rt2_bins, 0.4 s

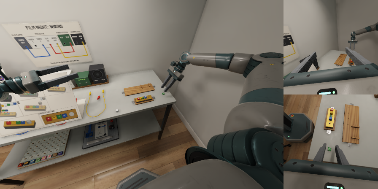R 569 -454 61, 7 47 -88, 99 -16 0, 39. L 680 100 299, 35 -93 -7, -93 -36 3, 128. Camera 129 -38 547, 65 -32 -69, -44 -90 0

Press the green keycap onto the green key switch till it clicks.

0 127 129 117 128 128 110 206 128 128 128 128 128 128 0
